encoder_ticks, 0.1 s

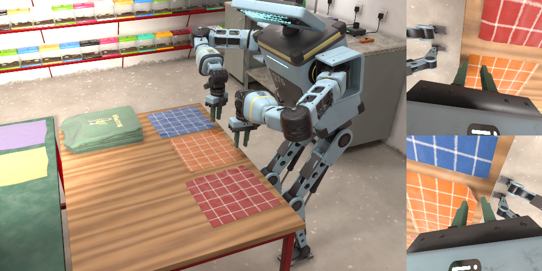R joints 120 37 -112 126 78 -72 -26, 389 -134 858, 7 1 -100, -89 -45 -7, 30. L joints 106 36 -96 126 72 -85 -2, 383 119 856, 7 0 -100, 100 -5 7, 30. Torso joints 417. Base. Camera 1020 1329 1693, -31 -81 -50, -93 37 -2
3416,2466,779,3480,2934,1229,1755,30,3249,2459,955,3478,2871,1077,2024,30,417,0,0,2048

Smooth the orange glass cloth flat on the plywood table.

3400,2458,763,3462,2921,1253,1669,30,3229,2452,947,3458,2856,1090,2026,30,417,0,0,2048
